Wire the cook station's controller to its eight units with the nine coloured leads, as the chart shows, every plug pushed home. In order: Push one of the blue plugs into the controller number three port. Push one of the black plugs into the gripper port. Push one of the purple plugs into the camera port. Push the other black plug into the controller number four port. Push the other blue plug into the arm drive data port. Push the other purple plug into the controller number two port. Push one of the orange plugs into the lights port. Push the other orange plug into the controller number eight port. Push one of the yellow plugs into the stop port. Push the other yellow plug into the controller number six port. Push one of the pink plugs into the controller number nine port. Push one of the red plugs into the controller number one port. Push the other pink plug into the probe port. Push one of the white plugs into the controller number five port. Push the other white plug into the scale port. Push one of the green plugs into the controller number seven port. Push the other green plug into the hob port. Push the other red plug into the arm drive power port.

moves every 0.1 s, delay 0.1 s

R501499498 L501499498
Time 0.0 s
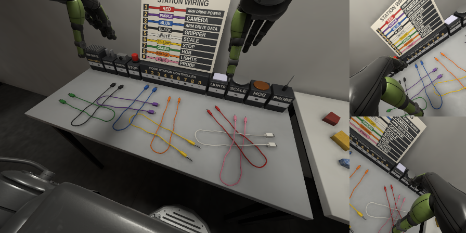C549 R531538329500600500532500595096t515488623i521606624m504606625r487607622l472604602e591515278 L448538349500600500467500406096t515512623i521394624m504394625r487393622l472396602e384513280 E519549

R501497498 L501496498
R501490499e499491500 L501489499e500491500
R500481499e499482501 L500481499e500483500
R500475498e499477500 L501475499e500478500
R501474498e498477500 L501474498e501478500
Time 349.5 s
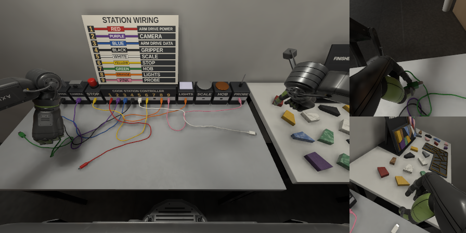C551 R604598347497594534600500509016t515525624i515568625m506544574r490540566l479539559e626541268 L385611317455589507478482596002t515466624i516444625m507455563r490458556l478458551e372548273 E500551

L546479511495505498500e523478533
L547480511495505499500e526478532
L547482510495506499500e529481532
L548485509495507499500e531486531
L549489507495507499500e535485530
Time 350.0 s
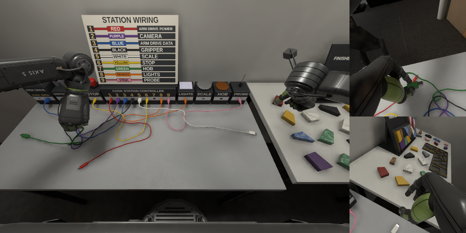C551 R604598347497594534600500509016t515525624i515568625m506544574r490540566l479539559e626541268 L410601323457590503488491599002t515466624i516444625m507455563r490458556l478458551e385537290 E500551

L549493505495508499500e538487529
L549494504496509500500e538491526
L540497503497507500500
L528498502498505499500
L513499500499503499500
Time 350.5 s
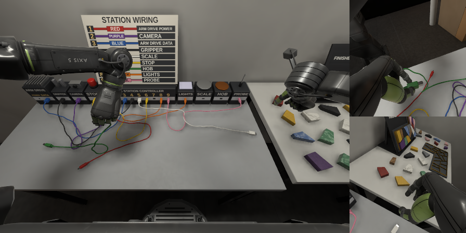C551 R604598347497594534600500509016t515525624i515568625m506544574r490540566l479539559e626541268 L434598326457590502502499600002t515466624i516444625m507455563r490458556l478458551e404531304 E500551

hold
hold
L499499499
L501500499
L507503497500503500500
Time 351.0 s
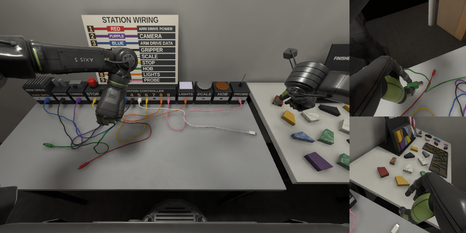C551 R604597347497594534600500509016t515525624i515568625m506544574r490540566l479539559e626541268 L437598326458591502504500600002t515466624i516444625m507455563r490458556l478458551e407532306 E500551

L513507494500507500500
L520511491500511500500
L525513490500513500500
L526514489500514500500
L526514489500514500500
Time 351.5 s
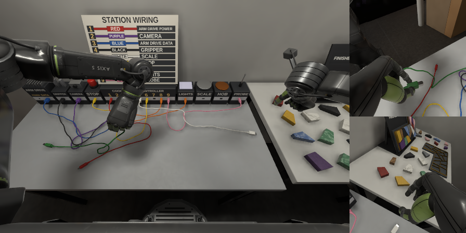C551 R604598347497594534600500509016t515525624i515568625m506544574r490540566l479539559e626541268 L447604323458590509521500598002t515466624i516444625m507455563r490458556l478458551e413533309 E500551

L526515490500513499500
L527514491499513499500
L526513492499513500500
L527513492499512500500
L527513492499512500500
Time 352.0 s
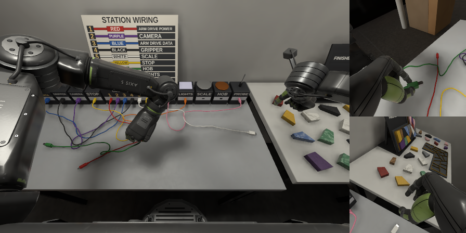C551 R604598347497594534600500509016t515525624i515568625m506544574r490540566l479539559e626541268 L462612318462591518545502589002t515466624i516444625m507455563r490458556l478458551e427538315 E500551

L527513493499512501500
L527513493499512501500
L526512493499512501500
L522510494499510500500
L515507496499507500500
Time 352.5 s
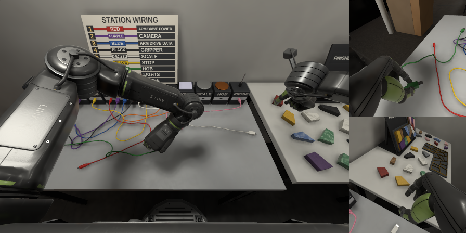C551 R604598347497594534600500509016t515525624i515568625m506544574r490540566l479539559e625541268 L477619315465590524564505577002t515466624i516444625m507455563r490458556l478458551e445544317 E500551

L507503497
hold
hold
hold
L506502500501506499500
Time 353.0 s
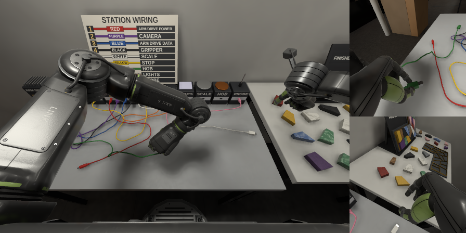C551 R604597347497594534600500509016t515525624i515568625m506544574r490540566l479539559e625541268 L480621314466591524567505574002t515466624i516444625m507455563r490458556l478458551e450546317 E500551

L515504502502511498500e512513500
Re501501499 L522507503503516497500e514522499
L524508504503518497500e514526498
L523509503503520497500e515527497
L521506503503520497500e510521497
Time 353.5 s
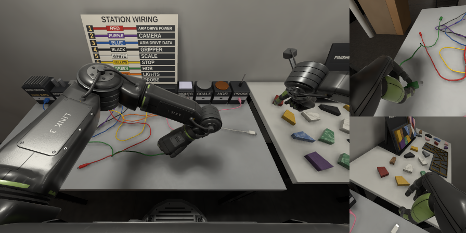C551 R604597347497594534600500509016t515525624i515568625m506544574r490540566l479539559e625541268 L490624317477591535583500555002t515466624i516444625m507455563r490458556l478458551e455553316 E500551

L517506503502519497500e508517497
L514507503501519498500e507514497
L512505504501519499500e504508498
L510505503501519499500e503508498
L509505503501519499500e501510498
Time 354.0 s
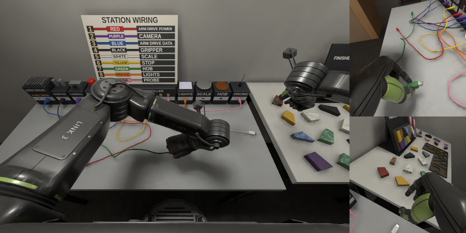C551 R604597347497594534600500509016t515525624i515568625m506544574r490540566l479539559e625541268 L500628319495591542597496522002t515466624i516444625m507455563r490458556l478458551e459562315 E500551

L509505504501519499500e498508499
L509506503500518499500e498509499
L508505503500518499500e497509499
L508504503500518499500e496508499
L507505503501518500500e495508499
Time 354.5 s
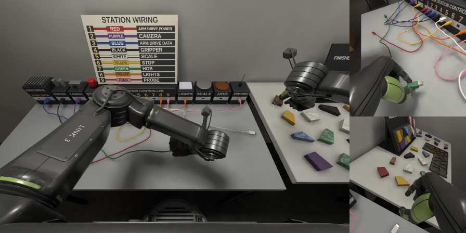C551 R604597347497594534600500509016t515525624i515568625m506544574r490540566l479539559e625541268 L506631322511591541599494487002t515466624i516444625m507455563r490458556l478458551e457567315 E500551

L506505503501518501500e494509499
L505505503501518501500e493509499
L505505503501518501500e492508499
L504505503501517501500e492507499
L504506502501517501500e491507499
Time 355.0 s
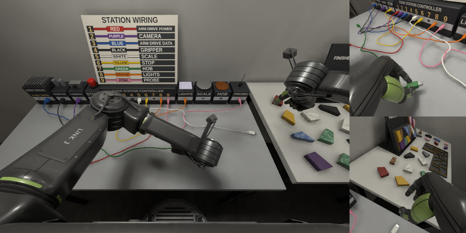C551 R604597347497594534600500509016t515525624i515568625m506544574r490540566l479539559e625541268 L510635324522591536589496455002t515466624i516444625m507455563r490458556l478458551e454571314 E500551

L504506502501517502500e493502500
L503507502502517502500
L503508502503517502500
L503510502503516502500
L503511501503515502500
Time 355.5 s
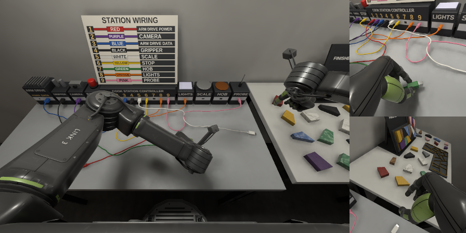C551 R604598347497594534600500509016t515525624i515568625m506544574r490540566l479539559e625541268 L513639325529591530571501429002t515466624i516444625m507455563r490458556l478458551e450572314 E500551

L501509501502511502500
L500506500502506501500
L499503500
L499501499500501500500
hold
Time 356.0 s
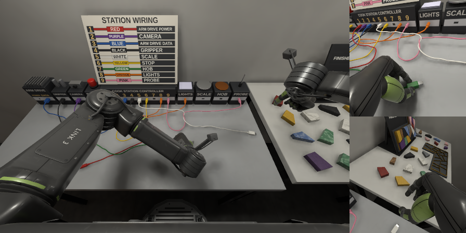C551 R604598347497594534600500509016t515525624i515568625m506544574r490540566l479539559e625541268 L514644325531590529560505420002t515466624i516444625m507455563r490458556l478458551e450571315 E500551

hold
Lt501491497i501508497
Lt499500500i500501500
Lt500502500i500498500
Lt500504500i499496500
Lt500509500i499490500m500500502r500501502l500501501
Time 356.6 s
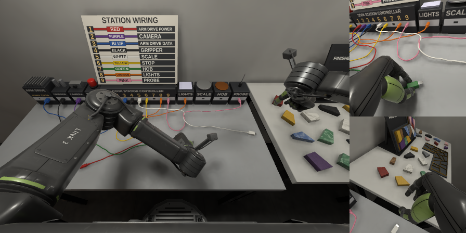C551 R604598347497594534600500509016t515525624i515568625m506544574r490540566l479539559e625541268 L514644325531591529560505420004t514467624i516442626m507455563r490458556l478458551e449571315 E500551

Li499490500m500503504r500501506l501503503
Lt501504500i500494500m500501504r500501505l500501504
Lm500502505l500501503
Lm500500507r500500502l501501505
Lr500500502l501501504
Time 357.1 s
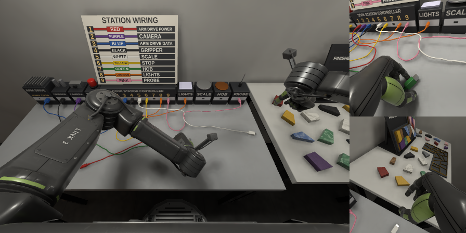C551 R604598347497594534600500509016t515525624i515568625m506544574r490540566l479539559e625541268 L514644325531591529560505420016t515475624i515432625m507457568r490459561l478460555e449571315 E500551

L499498499r500500502l501500504
L499496499r500500502
L499491499r500500502
L499486498r500500502
L498486494499501499500
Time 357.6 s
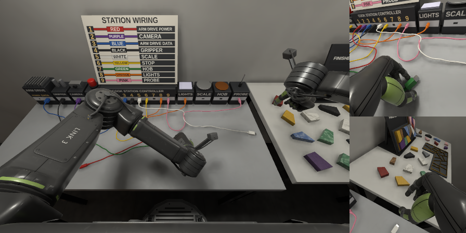C551 R604598347497594534600500509016t515525624i515568625m506544574r490540566l479539559e625541268 L514642325531591529560505420016t515475624i515432625m507457574r490459564l479461560e449570315 E500551

L496492487498502498500
L495497485498502498500
L496499487498502498500
L497499492498501499500
hold
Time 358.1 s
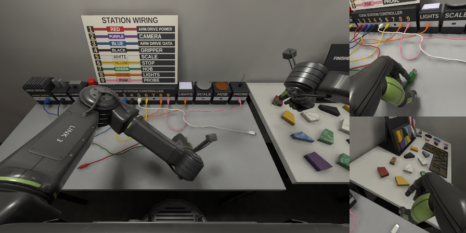C551 R604598347497594534600500509016t515525624i515568625m506544574r490540566l479539559e625541268 L513638320534591525557501418016t515475624i515432625m507457574r490459565l479461560e447568316 E500551

hold
hold
hold
hold
hold
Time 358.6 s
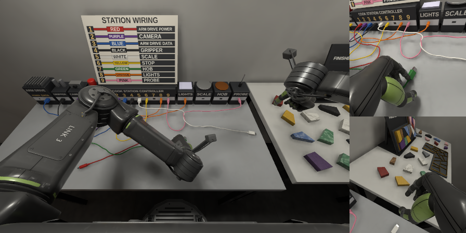C551 R604598347497594534600500509016t515525624i515568625m506544574r490540566l479539559e625541268 L513638319534591524557500418016t515475624i515432625m507457574r490459565l479461560e446568316 E500551

hold
R497503499501507500500 L487493502500498500500
R495509498501515500500 L474486504500495500500
R493514499501522500500 L463481507500492500500
R492516499501526499500 L456478508499491501500
